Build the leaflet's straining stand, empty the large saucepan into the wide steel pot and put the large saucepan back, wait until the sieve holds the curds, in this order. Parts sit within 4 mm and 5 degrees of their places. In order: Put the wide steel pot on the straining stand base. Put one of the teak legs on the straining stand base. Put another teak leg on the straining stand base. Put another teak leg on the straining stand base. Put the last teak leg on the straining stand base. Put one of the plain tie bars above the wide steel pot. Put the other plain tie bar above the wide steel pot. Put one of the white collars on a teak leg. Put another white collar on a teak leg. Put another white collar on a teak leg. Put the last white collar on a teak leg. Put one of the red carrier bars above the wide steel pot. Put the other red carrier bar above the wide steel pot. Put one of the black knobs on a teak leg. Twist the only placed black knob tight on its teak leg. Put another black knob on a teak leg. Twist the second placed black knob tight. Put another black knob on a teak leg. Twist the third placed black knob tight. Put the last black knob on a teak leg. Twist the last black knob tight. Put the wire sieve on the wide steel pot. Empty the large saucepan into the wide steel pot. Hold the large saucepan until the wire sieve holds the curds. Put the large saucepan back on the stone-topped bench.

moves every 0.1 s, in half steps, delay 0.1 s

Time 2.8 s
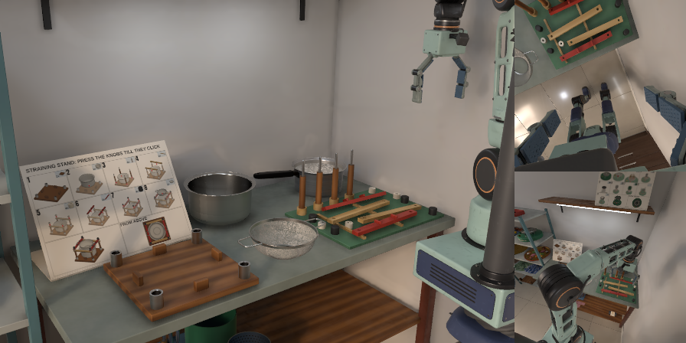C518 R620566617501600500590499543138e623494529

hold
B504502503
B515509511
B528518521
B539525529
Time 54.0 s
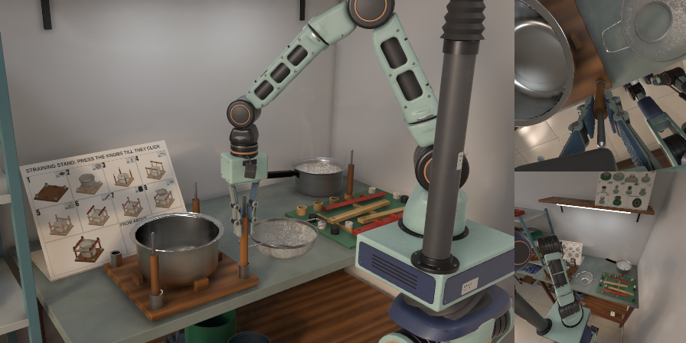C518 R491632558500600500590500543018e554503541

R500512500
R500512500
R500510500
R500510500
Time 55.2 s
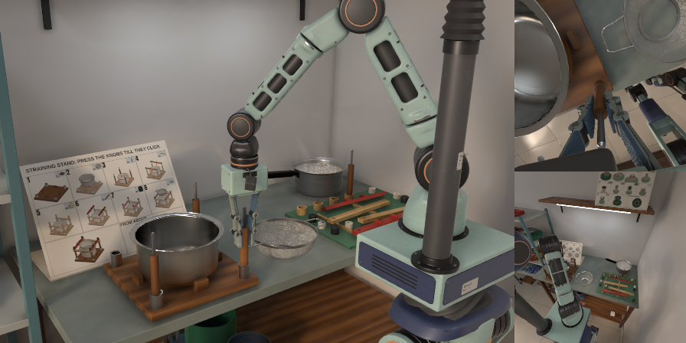C518 R491639558500600500590500543018e550505542

R500508500
hold
hold
R500500500
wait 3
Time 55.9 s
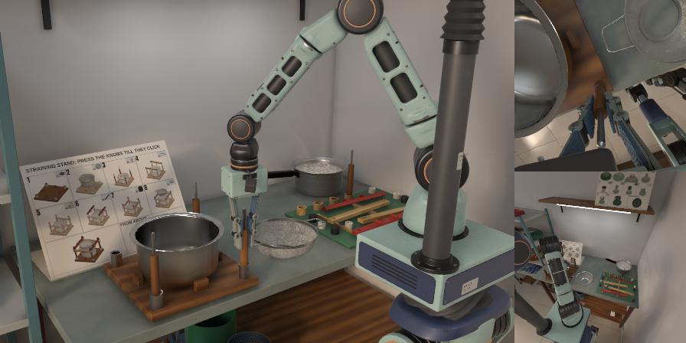C518 R491640558500600500590500543018e549506542

R500500500500500500516
hold
hold
hold
hold
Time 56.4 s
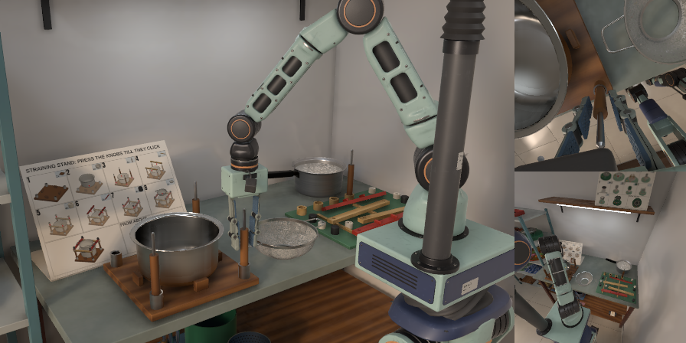C518 R491640558500600500590500543034e549506542

hold
hold
hold
hold
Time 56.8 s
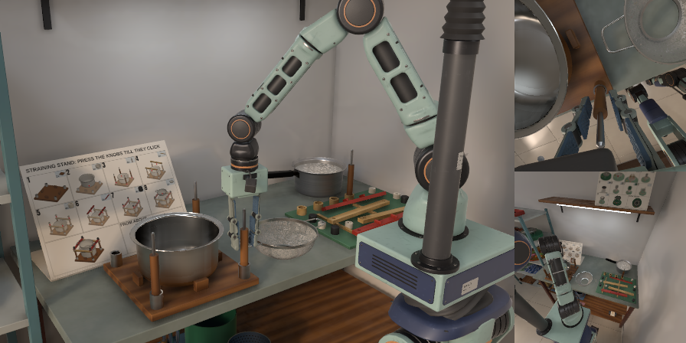C518 R491640558500600500590500543034e549506542

hold
R500486500
R500466500
R500438500
R500418500499500497500
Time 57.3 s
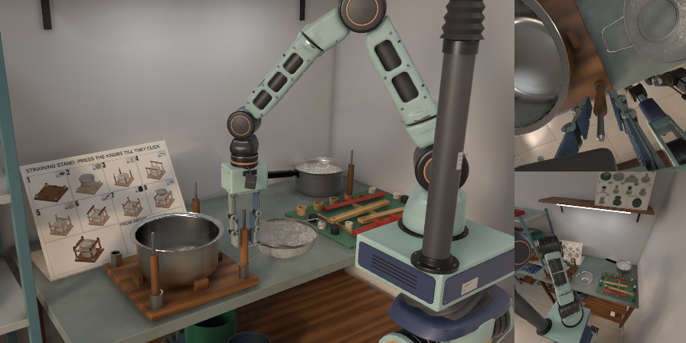C518 R491636558500600500590500543034e552505542

R500402500
R503398504
R515406523
R531422546
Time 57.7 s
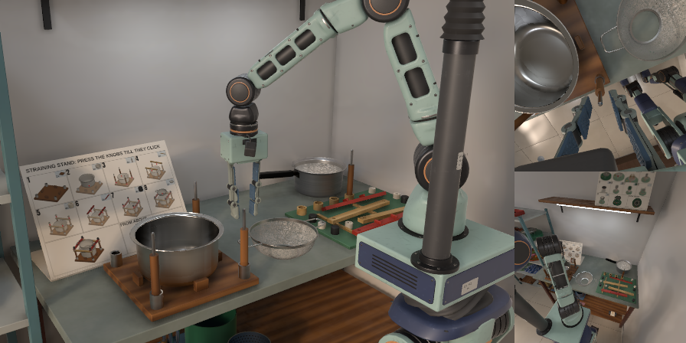C518 R491617559500600500590500543034e562499539

R543458570
R554490585500500500500
R560508592
R560508594
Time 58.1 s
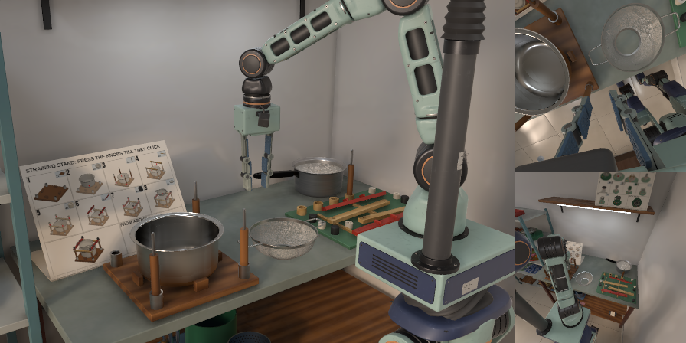C518 R500606572500600500590500543034e571496540

R560506592
R558506591501500498503
R560508592
R561508593
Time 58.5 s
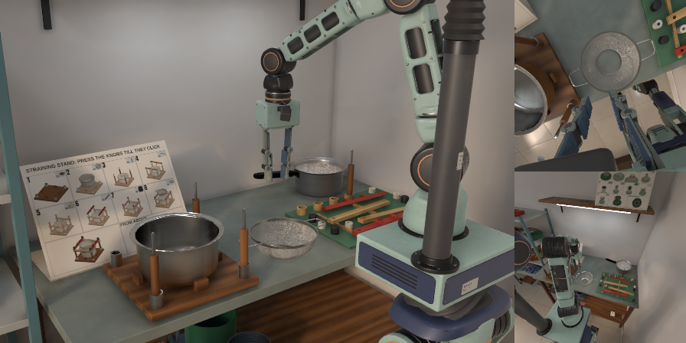C518 R513608592500600499590500543036e574496544

R560506592
R560506592
R560508592
R559506594502500501500
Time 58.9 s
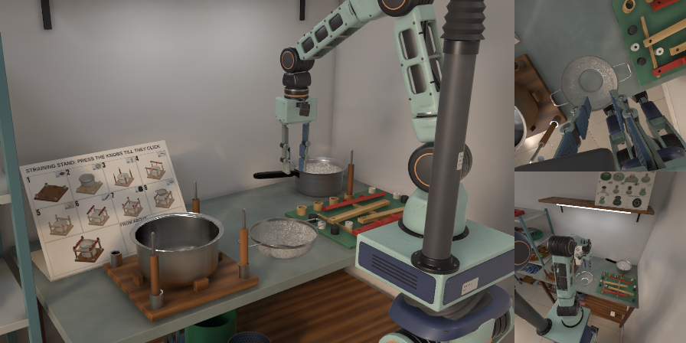C518 R526609612501600499590500543037e573498551

R560506592
R560506592
R558508591
R559508594
